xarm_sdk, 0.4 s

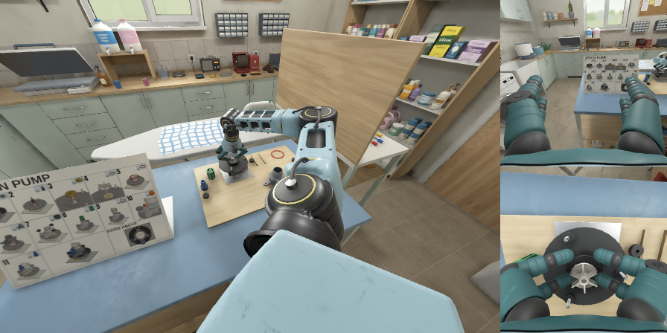R 422 -595 923, 18 -15 -97, -65 -76 -1, 22, tips 19 -19 109, 19 19 109, -19 23 109, -19 -22 109. L 368 364 1201, 78 -63 -7, -63 -77 -6, 112, tips 19 66 131, 19 -66 131, -19 -66 131, -19 66 131. Base. Head -65 42. Camera 85 -74 1422, 31 -67 -67, -91 -42 0
right.set_servo_cartesian([421.7, -595.3, 923.4, -179.6, -13.4, -40.9])
right.set_gripper_position(170)
right.move_thumb(18.6, -19.1, 108.7)
right.move_index(18.6, 19.5, 108.7)
right.move_middle(-18.6, 22.7, 108.9)
right.move_ring(-18.6, -22.2, 109.0)
left.set_servo_cartesian([368.1, 363.7, 1200.6, -138.1, -84.6, -81.0])
left.set_gripper_position(850)
left.move_thumb(18.6, 66.1, 131.0)
left.move_index(18.6, -66.1, 131.0)
left.move_middle(-18.6, -66.1, 131.0)
left.move_ring(-18.6, 66.2, 131.0)
base.move(0.0, 0.0, 0.0)
head.move(-65.4, 42.2)

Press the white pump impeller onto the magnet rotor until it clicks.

right.set_servo_cartesian([422.1, -596.5, 929.3, -179.7, -14.0, -40.9])
right.set_gripper_position(172)
right.move_thumb(18.6, -19.2, 108.8)
right.move_index(18.6, 19.7, 108.9)
right.move_middle(-18.6, -2.7, 91.5)
right.move_ring(-18.6, 3.8, 90.7)
left.set_servo_cartesian([369.6, 361.4, 1201.2, -137.9, -84.6, -81.2])
base.move(0.1, 0.2, 0.0)
